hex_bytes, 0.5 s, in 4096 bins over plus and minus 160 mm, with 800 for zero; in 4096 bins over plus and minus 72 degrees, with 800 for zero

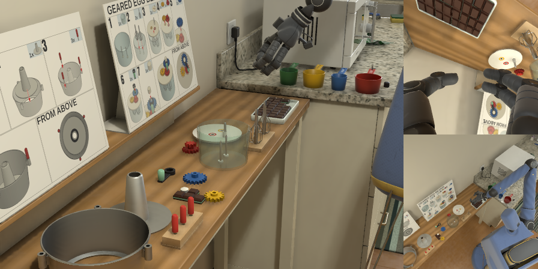R 170 456 1746, -61 77 16, -7 15 -99, 47, tips 0 -36 159, 15 34 160, -15 34 160. Base. Camera 638, 0 36 93, 100 0 0

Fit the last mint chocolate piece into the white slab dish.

7F381480E8018027FFAFE8008008008008008008008008006EBB008C8
